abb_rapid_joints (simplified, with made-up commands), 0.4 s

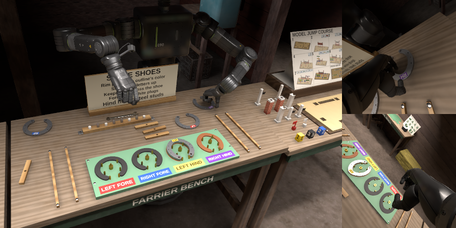R joints 100 68 -86 93 91 -66 6, 518 -359 301, 0 0 -100, 94 34 0, 19, tips 17 23 107, 17 71 108, 6 44 74, -10 40 66, -21 39 59. L joints 51 45 -71 103 96 -100 -109, 291 194 25, 0 1 -100, 97 25 0, 19, tips 17 -23 106, 17 -71 107, 6 -44 75, -10 -40 66, -21 -39 60. Torso joints 379. Base. Camera 1401 -616 920, -72 37 -59, 40 91 7
T_ROB_R: MoveAbsJ [100.1,67.7,-85.9,93.0,90.7,-66.3,6.2], v10, fine, tool0;
T_ROB_R: g_MoveTo 18.6;
T_ROB_R: Set_thumb [16.6,23.4,106.6];
T_ROB_R: Set_index [16.8,70.6,107.5];
T_ROB_R: Set_middle [6.4,43.5,73.8];
T_ROB_R: Set_ring [-10.0,39.9,66.5];
T_ROB_R: Set_little [-21.1,39.0,59.4];
T_ROB_L: MoveAbsJ [51.1,44.7,-71.3,102.6,96.3,-99.6,-109.3], v10, fine, tool0;
T_ROB_L: g_MoveTo 18.7;
T_ROB_L: Set_thumb [16.5,-23.5,106.1];
T_ROB_L: Set_index [16.9,-70.6,107.3];
T_ROB_L: Set_middle [6.1,-43.6,74.6];
T_ROB_L: Set_ring [-9.6,-40.3,65.6];
T_ROB_L: Set_little [-21.5,-38.9,60.0];
Set_torso [379.3];
Set_base [0.0,0.0,0.0];

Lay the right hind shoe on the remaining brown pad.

T_ROB_R: g_MoveTo 18.5;
T_ROB_R: Set_thumb [16.5,22.7,107.4];
T_ROB_R: Set_index [16.8,70.7,107.5];
T_ROB_R: Set_middle [6.4,43.5,73.0];
T_ROB_R: Set_ring [-10.1,40.3,66.0];
T_ROB_R: Set_little [-21.1,39.0,59.1];
T_ROB_L: MoveAbsJ [49.0,44.6,-72.4,100.3,94.1,-96.9,-112.2], v80, fine, tool0;
T_ROB_L: g_MoveTo 18.2;
T_ROB_L: Set_thumb [16.7,-23.6,106.1];
T_ROB_L: Set_index [17.0,-70.6,107.2];
T_ROB_L: Set_middle [6.1,-43.5,74.3];
T_ROB_L: Set_ring [-9.7,-40.3,65.4];
T_ROB_L: Set_little [-21.3,-38.9,60.1];
Set_base [0.0,-0.1,0.0];
